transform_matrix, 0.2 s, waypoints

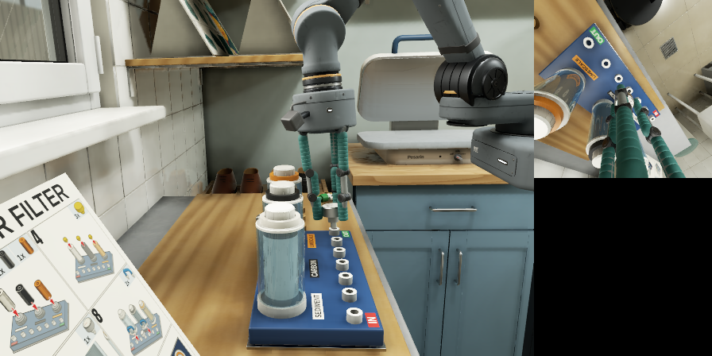R 488 236 973, -8 8 -99, -99 -11 7, 36. Base. Camera 540 948 1207, 8 -97 -24, -100 -7 -3
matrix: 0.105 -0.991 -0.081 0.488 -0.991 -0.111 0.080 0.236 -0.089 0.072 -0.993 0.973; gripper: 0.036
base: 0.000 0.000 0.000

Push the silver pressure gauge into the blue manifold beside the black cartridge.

matrix: 0.108 -0.994 -0.019 0.475 -0.994 -0.109 0.029 0.266 -0.031 0.016 -0.999 0.948; gripper: 0.024
